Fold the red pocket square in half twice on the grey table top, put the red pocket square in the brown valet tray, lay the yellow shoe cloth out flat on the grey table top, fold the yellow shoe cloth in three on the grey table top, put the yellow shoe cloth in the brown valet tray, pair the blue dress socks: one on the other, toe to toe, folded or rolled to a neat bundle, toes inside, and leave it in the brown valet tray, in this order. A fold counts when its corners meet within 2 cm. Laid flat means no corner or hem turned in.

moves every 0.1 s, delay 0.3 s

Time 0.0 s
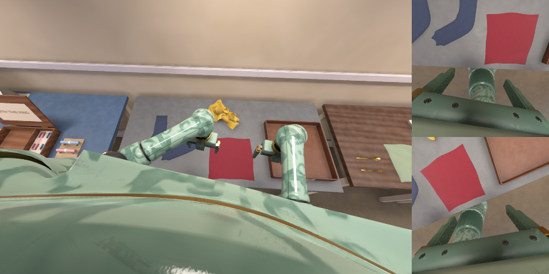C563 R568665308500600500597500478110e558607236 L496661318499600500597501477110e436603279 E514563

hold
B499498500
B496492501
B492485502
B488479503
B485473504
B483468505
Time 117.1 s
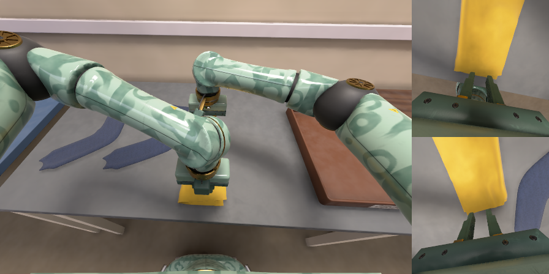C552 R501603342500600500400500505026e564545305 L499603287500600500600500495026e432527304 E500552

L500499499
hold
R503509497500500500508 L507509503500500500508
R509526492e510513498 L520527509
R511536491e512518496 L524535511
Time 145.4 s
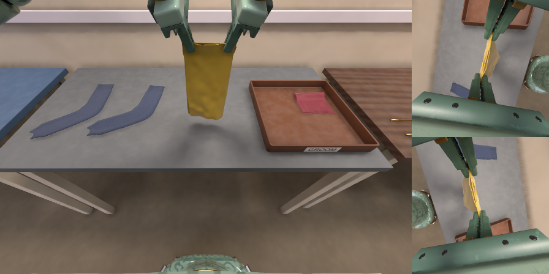C552 R513542356476591534499465594003e583506296 L490541356524591534500535406004e417510297 E500552

B521455501
B521456500
B520458500
B519460500
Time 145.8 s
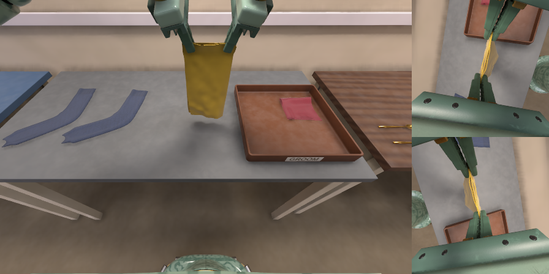C552 R513542356476591534499465594003e583506296 L490541355524591534500535406004e417510297 E500552

B518463500
B517466500
B515469500
B513473500
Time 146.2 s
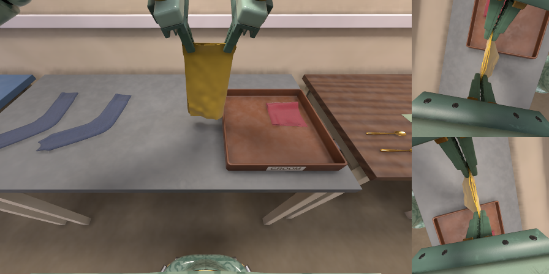C552 R513542356476591534499465594003e583506296 L490541355524591534500535406004e417510297 E500552

B511477500
B508482500
B506487500
B504491500
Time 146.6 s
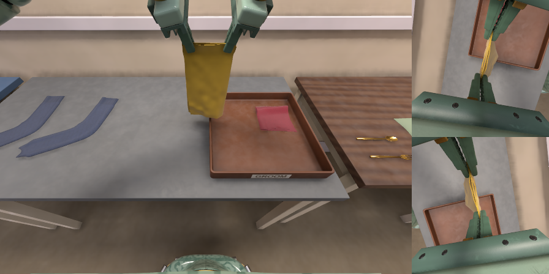C552 R513542356476591533499465594003e584506296 L490541355524591534500535406004e417510297 E500552

hold
hold
hold
hold
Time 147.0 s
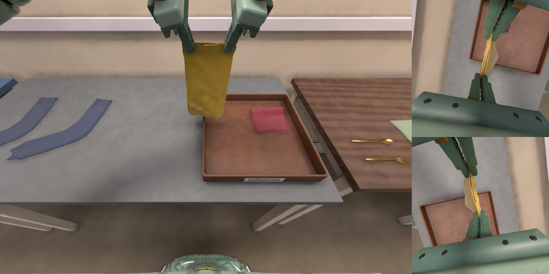C552 R513542356476591533499465594003e585506297 L490541355524591534500535406004e419510298 E500552

hold
hold
hold
hold
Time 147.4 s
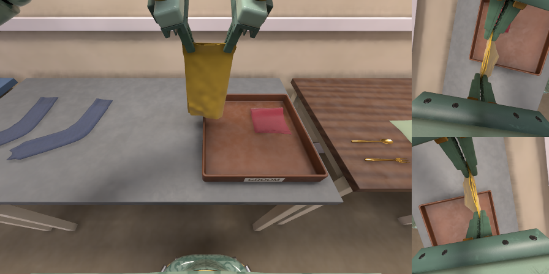C552 R513542356476591534499465594003e585506297 L490541355524591534500535406004e419510298 E500552

R513502519504500500500 L513501519504500500500
R526504540508500500500 L527504540509500500500
R534507550510500501500 L535506549510500500500
R533507548511500501500 L534507547511500500500
R528513540510501500500 L528512540511500500500
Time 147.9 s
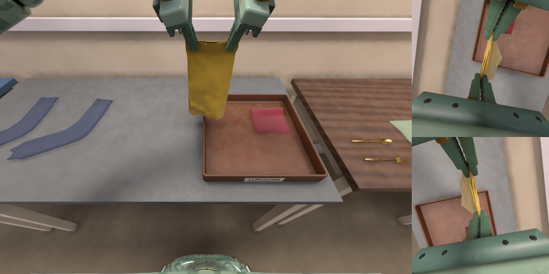C552 R517542361476590537499462592003e586508298 L494542361524590537500538408004e422511300 E500552

R522522529508501500500 L523521530509500500500
R513532508505501500500 L514532508
R505538485e524516492 L506539485e479516503
R500537469e527512489 L499538469
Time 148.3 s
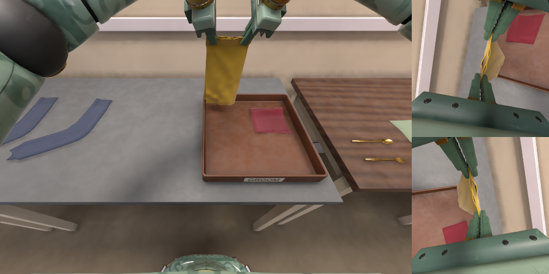C552 R529547380476584548499450587003e588516299 L506547380524584549500550413004e442517303 E500552

R499534462499499500500 L498535462500500499500
R500535462497499500500 L500535461498500499500
R501537463497500500500 L501536463497500500500
R500536464497500500500 L500536463496500500500
